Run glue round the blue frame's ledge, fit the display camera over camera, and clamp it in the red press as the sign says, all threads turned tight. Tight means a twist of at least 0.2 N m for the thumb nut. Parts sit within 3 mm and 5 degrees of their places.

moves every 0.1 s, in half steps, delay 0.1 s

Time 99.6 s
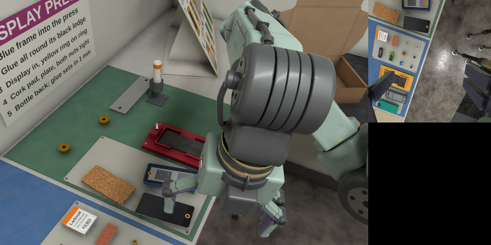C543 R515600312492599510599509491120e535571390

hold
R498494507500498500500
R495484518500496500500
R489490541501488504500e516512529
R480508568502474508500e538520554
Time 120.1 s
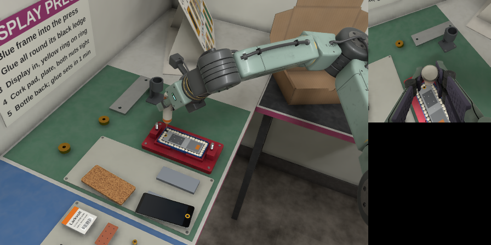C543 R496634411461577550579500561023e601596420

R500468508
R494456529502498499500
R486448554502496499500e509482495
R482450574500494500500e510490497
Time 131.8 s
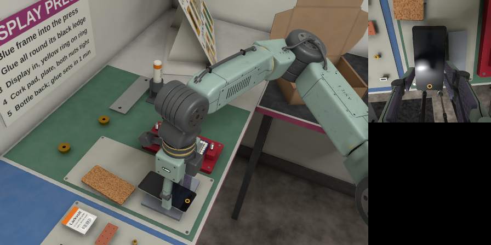C543 R503647356500600500556500583056e570596414

R499484542500578500500e532472503
R499486542500578500500e529470500
R501488539500578500500e529474500
R501488539502578499500e527474499
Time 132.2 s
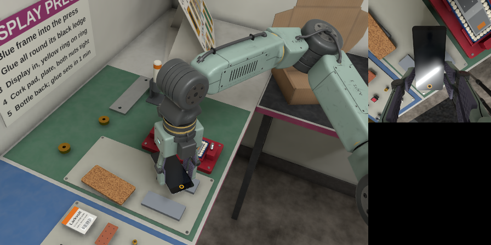C543 R503644365500600500593500537056e577590415

R500490537500580500500e524474497
R500492535500578500500e523482500
R502494537500576500500e514508506
R502494537500578500500
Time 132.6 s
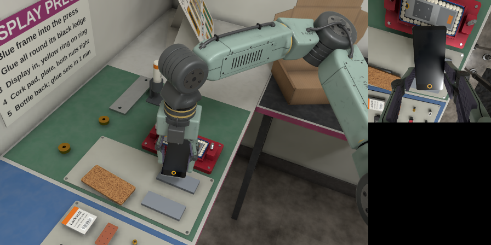C543 R503641374500600500597500478056e583585415

R500496535502578499500
R500496537502580499500
R500496537500578500500e514508504
R501498539500578500500
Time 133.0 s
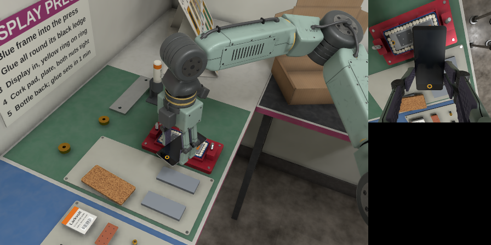C543 R503640382500600500568500426056e586585415

R499500542500578500500
R500502544500580500500
R501506546500580500500e514506504
R501512546502576499500e510514507
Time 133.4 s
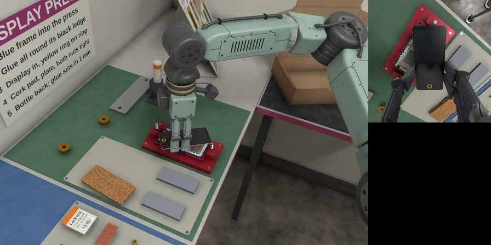C543 R503641391500600500513500401056e589585416

R501522548502574499500e512510505
R500530544500568500500e513504502
R501534531501544502500
R501534516501518502500
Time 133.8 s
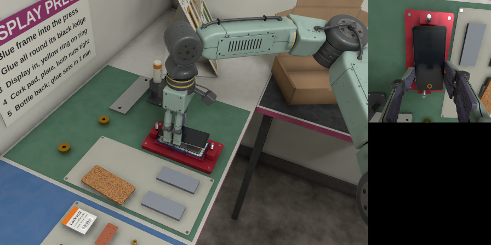C543 R503646401500600500462500407056e592587417

R500522506
R501506502
hold
hold
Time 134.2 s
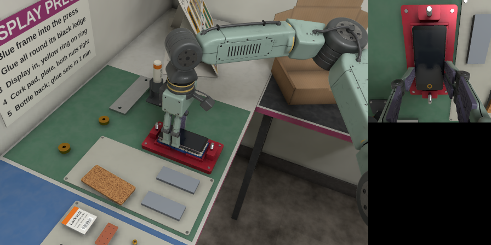C543 R503650402500600500458500409056e592589418

R499510498
R499518498501500498500
R499514498
hold
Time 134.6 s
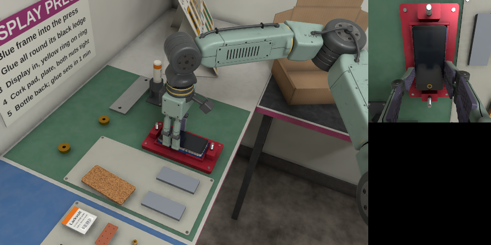C543 R503652402501600501458501409056e592590418

R500500500
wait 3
R498500501
hold
hold
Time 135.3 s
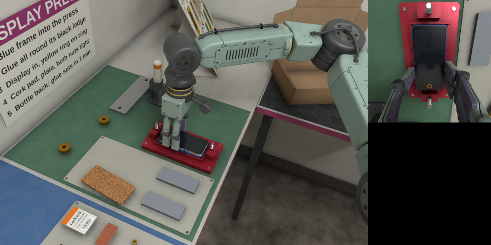C543 R503652402501600500458501409056e592590418

hold
hold
R502500499
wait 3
R500500500498500501510
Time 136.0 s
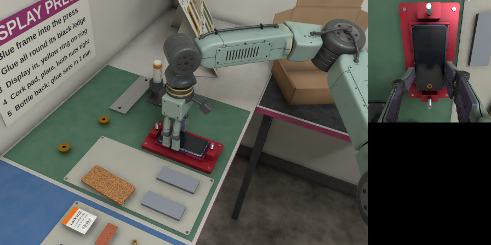C543 R503652402501600500458501409056e592591418

R500500500498500501509
R500500500500500500500
hold
hold
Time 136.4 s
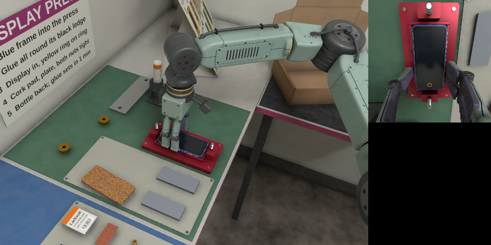C543 R503652402500600500458500409065e592591418

hold
R498484499
R491468492
R474460474500502500500e471472487
R452460457500504500503
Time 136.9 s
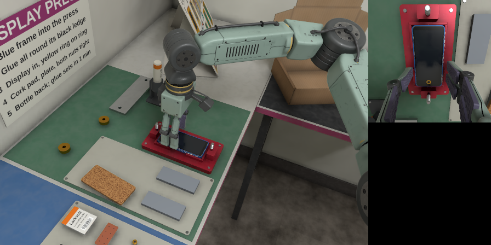C543 R502649401500600500458500409065e591589418

R438468443500506500500
R429476435500506500500
R426486432500508500500e416488470
R424492432501508502500e417488463
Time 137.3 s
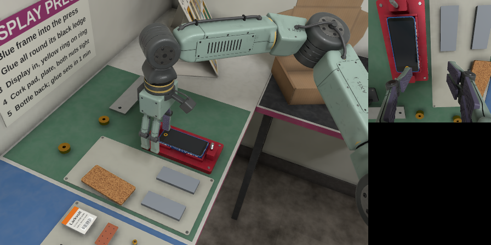C543 R490642390501600500455500411068e576585413

R422498431501508502500e418496461
R427506434500508500500e420504458
R432516438e426510461
R443522448501504502500e441514467
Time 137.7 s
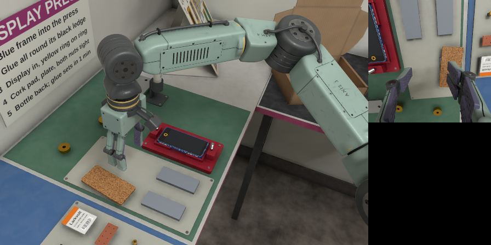C543 R473641375501600500449500414068e558584404

R460528463e460516478
R480528481
R492516494
R498504501
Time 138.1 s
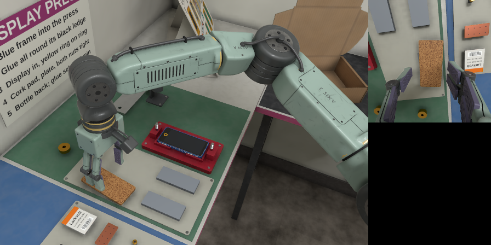C543 R464647366501600500448500415068e548587399

hold
hold
R500512500
R500524500
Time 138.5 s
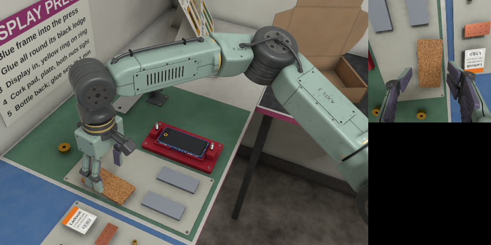C543 R464647366500600500448500415068e548588399

R500532500
R500532500
R500526500
R500520500
